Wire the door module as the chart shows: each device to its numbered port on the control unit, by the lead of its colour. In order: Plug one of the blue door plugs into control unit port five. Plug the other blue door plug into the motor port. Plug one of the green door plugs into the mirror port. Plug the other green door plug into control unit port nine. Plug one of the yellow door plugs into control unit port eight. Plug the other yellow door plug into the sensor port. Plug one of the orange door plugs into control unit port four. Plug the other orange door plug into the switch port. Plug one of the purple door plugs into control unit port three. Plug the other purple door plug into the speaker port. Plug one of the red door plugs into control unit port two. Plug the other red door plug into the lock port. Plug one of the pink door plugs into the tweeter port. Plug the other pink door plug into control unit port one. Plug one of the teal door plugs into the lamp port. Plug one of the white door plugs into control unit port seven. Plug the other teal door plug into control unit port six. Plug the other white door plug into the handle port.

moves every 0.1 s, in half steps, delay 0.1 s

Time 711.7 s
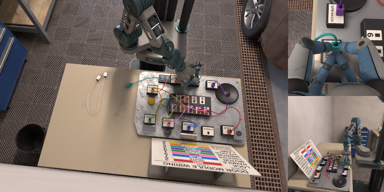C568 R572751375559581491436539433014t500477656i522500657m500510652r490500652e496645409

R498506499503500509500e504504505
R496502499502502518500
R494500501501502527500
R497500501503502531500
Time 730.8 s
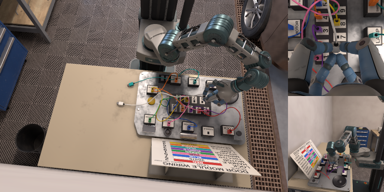C568 R585737344452588504570535562012t500479656i523500656m500510650r491500651e575658383

R511518502502498504500
R503506499
hold
hold
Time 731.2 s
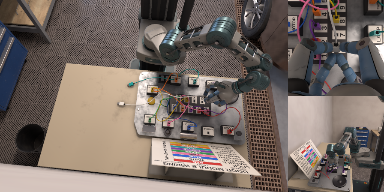C568 R586741345450587505568536564012t500479656i523500656m500510650r491500651e579660383

hold
R486500503501500503500t500514493i475500485m500491494r509500494
R473500503501500506500t500512494i477500486m500493495r507500495
R461502504500500507500t500511495i478500488m500494497r506500496
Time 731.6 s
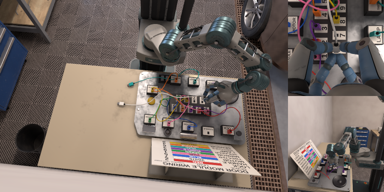C568 R585741345450586505568536564012t500479656i523500656m500510650r491500651e578660383

R456506504500500510500i479500488m500495497
R458514505500500510500t500511495i480500489r505500497
R468520504502500508500t500510496m500496498r504500498
R481524504500500507500i480500490
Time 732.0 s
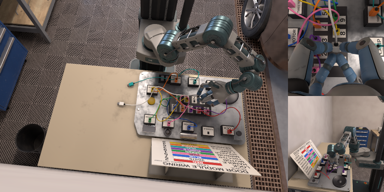C568 R577742346444583505565540564013t500478656i523500656m500510651r490500651e574659382

R493526503i481500490
R502526501501500503500
R500520500
R501516498
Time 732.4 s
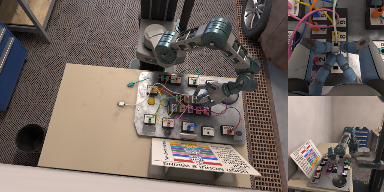C568 R575748346441580505564543564014t500478657i523500656m500511651r490500651e574661381

R500514500
R500510500
R498508499
R500506500
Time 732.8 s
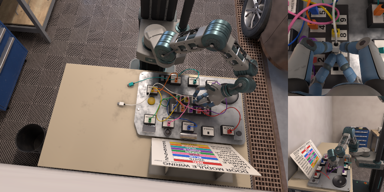C568 R575750346441580505564543564014t500478657i523500656m500511651r490500651e574661380

R501506498499500497500
R501504498500498490500e465492498
R502500497499498480500
R501498498499500473500
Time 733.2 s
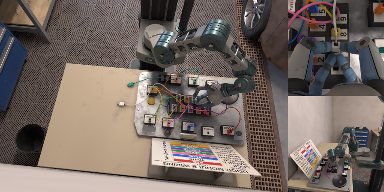C568 R575751346443582505565541564014t500478657i523500656m500511651r490500651e571661380

R504498498497500469500
R506496499498500467500
R506496499498500464500i482499491m500497498r504500498
R506496499497500462500
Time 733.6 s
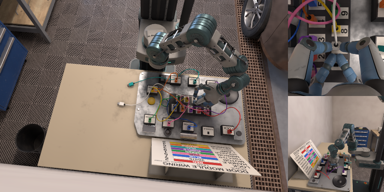C568 R576750346459591503571530564014t500477657i523500656m500511651r490500651e555654381

R503494499498500460500
R501494498498500460500
R498496499498500460500
R497496501498500460500
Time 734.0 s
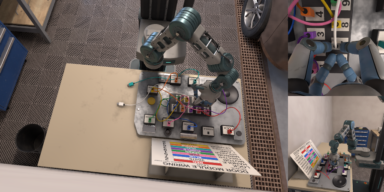C568 R577749346485599500576512563015t500477657i522500656m500511651r490500651e538648384

R494494501499500463500
Ri483499491
R503500499499500497500i483499491
Ri483499491
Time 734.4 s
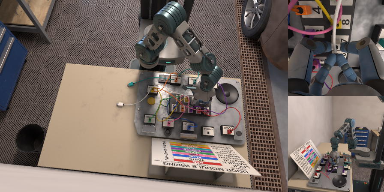C568 R576748346507600498577495563015t500477657i522500656m500511651r490500651e525645387

Ri483498492
R500502500502500501500i483498492
R500502500i483498492
Ri483498492
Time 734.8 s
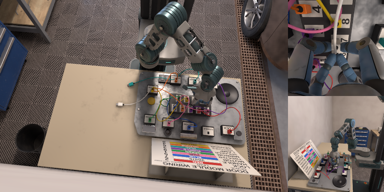C568 R577748346506600499577496563015t500477657i522500656m500511651r490500651e526646386

Ri483498492
Rt500517491i474498485m500488492r512500492
R503502499t500522488i468498480m500482488r518500487
Ri468498479m500482488r518500487
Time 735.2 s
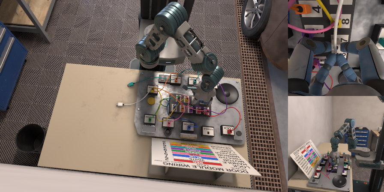C568 R577749346506600499577496563013t500478657i522500656m500510650r491500650e527646386

R503504499i468498479
Ri468498479r517500488
R500504500i468498479
R500506500i468498480
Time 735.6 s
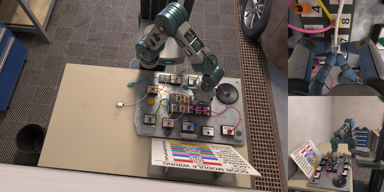C568 R577749346505600499577496563012t500478656i522500655m500509650r491500650e527646386

R500506500i468498480
R500506500i468498480
Ri468498480
R500506500i468498480
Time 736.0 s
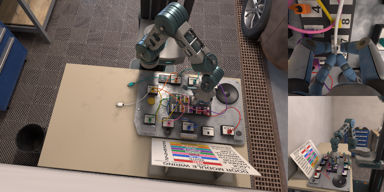C568 R577749346506600499577496563012t500478656i522500655m500509650r491500650e527646386

Ri468498480
Ri468498480
Ri468498480
Ri468498480
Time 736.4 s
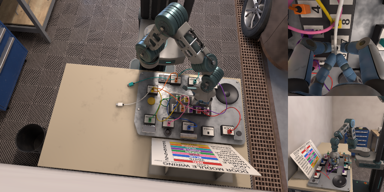C568 R577749346505600499577496563012t500478656i522500655m500509650r491500650e527646386

Ri468498480
Rt499520489i470497481m500485489r515500489
R500500500t499517491i474497485m500489493r511500493
R502496501t499515493i477497488m500491495r509500495
R502490501t499514494i479497489m500493496r507500496
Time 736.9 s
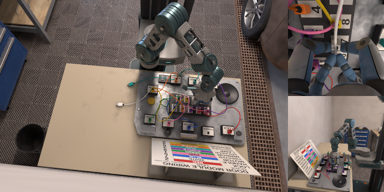C568 R577749346505600499577496563013t500478656i522500656m500510650r491500650e527646386

R502482501t499513494i480497490m500494497r506500497
R500470500i480497490m500495497r505500497
R500464500t499512494i481497490
R504464498t499512495i482497491m500496497r505500497
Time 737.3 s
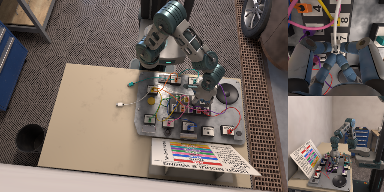C568 R577744346506600499577496563014t500478657i522500656m500510651r490500651e525645388

R511466498t499511495i482497491r504500497
R519478496t499511495i482497491m500496498
R527492497t499511495i483496492r504500498
R521500498t499511495i483496492
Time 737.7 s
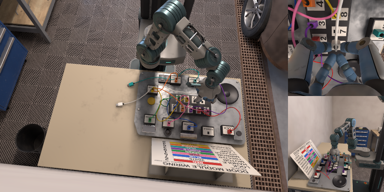C568 R581739345506600499577496563014t500477657i522500656m500511651r490500651e526645388

Rt499511495i483496492m500496498r504500498
R502500501t499511495i483496492
Rt499511495i483496492
Rt499511495i483496492
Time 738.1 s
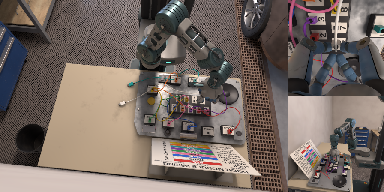C568 R582739345505600499577496563014t500478657i523500656m500511651r490500651e527645388

Rt499511495i483496492
Rt499511495i483496492
Rt499511495i483496492
R498500499t499511495i483496492
R490500500501500506500t499511495i483496492
R480502501499500512500t499511495i483496492
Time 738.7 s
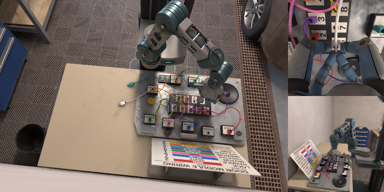C568 R582739345505600499577497563014t500478657i523500656m500511651r490500651e527645388

R479512502500500514500t499511495i483496492
R482522502499500516500t499511495i483496492
R489526502500500514500t499511495i483496492
R496526502499500512500t499511495i483496492
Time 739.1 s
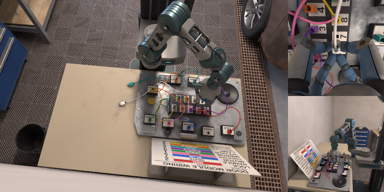C568 R577742346495600499577505563014t500478657i523500656m500511651r490500651e530645387

R500522500t499511495i483496492
R500520500t499511495i483496492
R500516500t499511495i484496492
R500512500t499511495i484496492
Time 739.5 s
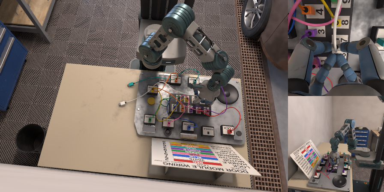C568 R577747346491600499577508563014t500478657i523500656m500511651r490500651e534647385

R500510500t499511495i484496492
R500508500t499511495i484496492
R500506500t499511495i484496492
R500504500t499511495i484496492
